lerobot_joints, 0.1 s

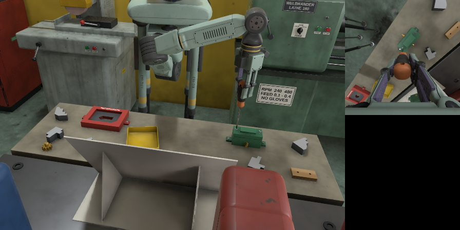R joints 16 122 -70 85 -58 110 -40, 611 270 1128, 0 0 -100, 87 50 0, 31. Torso joints 617. Base. Camera 1521 4 1594, -84 2 -54, 0 100 3
{"j1.pos": 16.4, "j2.pos": 121.6, "j3.pos": -69.9, "j4.pos": 84.8, "j5.pos": -58.0, "j6.pos": 109.6, "j7.pos": -40.1, "grip.pos": 26, "t1.pos": 616.6, "forward.pos": 0.0, "left.pos": 0.0, "turn_left.pos": 0.0}

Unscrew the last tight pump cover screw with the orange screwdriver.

{"j1.pos": 16.3, "j2.pos": 122.0, "j3.pos": -70.3, "j4.pos": 84.9, "j5.pos": -57.8, "j6.pos": 109.6, "j7.pos": -10.5, "grip.pos": 18, "t1.pos": 616.6, "forward.pos": 0.0, "left.pos": 0.0, "turn_left.pos": 0.0}
